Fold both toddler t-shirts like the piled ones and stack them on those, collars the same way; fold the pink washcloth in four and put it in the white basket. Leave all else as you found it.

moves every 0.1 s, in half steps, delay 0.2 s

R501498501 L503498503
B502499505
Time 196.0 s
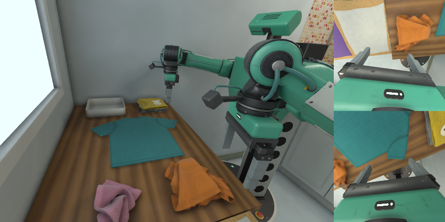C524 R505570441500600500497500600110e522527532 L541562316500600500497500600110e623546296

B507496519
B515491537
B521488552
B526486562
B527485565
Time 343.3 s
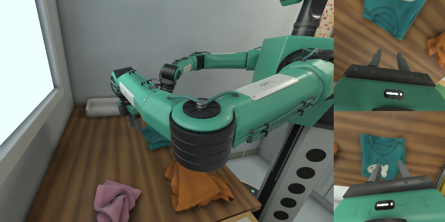C524 R497588424485598488436500577054e550529512 L474589391514598513569500428052e517535305

R494498494501466499500e496496490 L503498506500474500500
R493498496500464497500e496496490 L506498503499470499500
R489498500499464496500 L513498502497468497500
R486500503500464494500 L518500502496466496500
R483502506501462493500 L523502503497466494500
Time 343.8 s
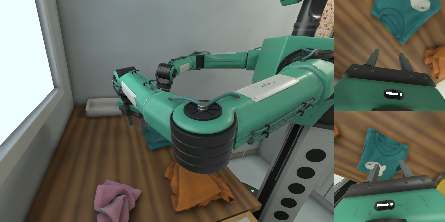C524 R494588422491598484415501553059e549528509 L474589392511598516585499447059e518536304

R482502507501462493500 L527502502497464494500
R477504508499462493500 L533502502497464494500e507498487
R476504510499462493500 L535504502497464494500
R477504511500462494500 L534504503496466493500
R479506510500462494500 L531506503496466493500
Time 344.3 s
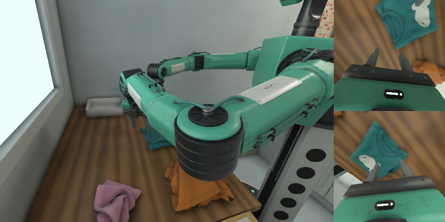C524 R488589424505598483402508518059e547530503 L482590392511598517598493480059e520536301

R482506507500464494500 L528506503497466494500
R486506506500466494500 L525506503497468494500
R491506503500468494500 L521506504497470494500
R493508501501474496500 L517508506500476494500
R494510500501482496500 L514510506500482494500
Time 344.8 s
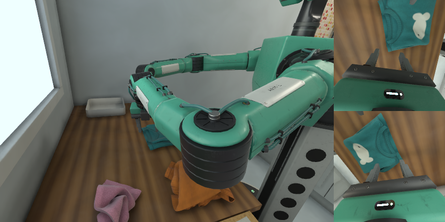C524 R483591425516598486402514486059e544531494 L488592393511598517599487510059e521537299

R496512499501486496500 L511512506500488494500
R499514499500488497500 L510514507501490496500
R499514499500490497500e495502469 L510516507501492496500
R499516499503490497500 L508516506500492497500
R500516497503490497500 L506516506500492497500
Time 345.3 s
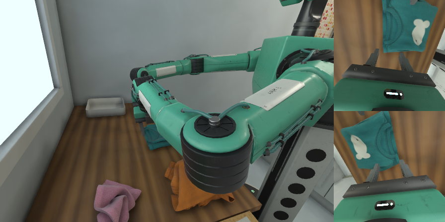C524 R481595425521597489405518473059e543532487 L491596394513597520596482522059e522539299

R503516497500492497500 L506516506501492499500
R503514497500492497500 L504514507501492499500
R503512497501492499500 L503512506500494497500
R503508497 L501508504500496497500
R503504500500498500500
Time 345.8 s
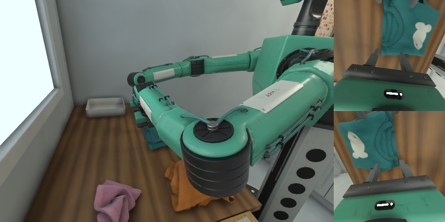C524 R481600423525597492408520465059e543534481 L491601396514597521594480528059e522541299

hold
L504498501
hold
hold
hold
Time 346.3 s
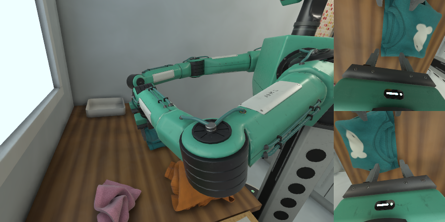C524 R481601423525597493409521464059e543534481 L491601396515597521593479529059e522542300

hold
L501496499
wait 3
R503506503 L503508503
R501518501 L504520504
R501528501 L504530504
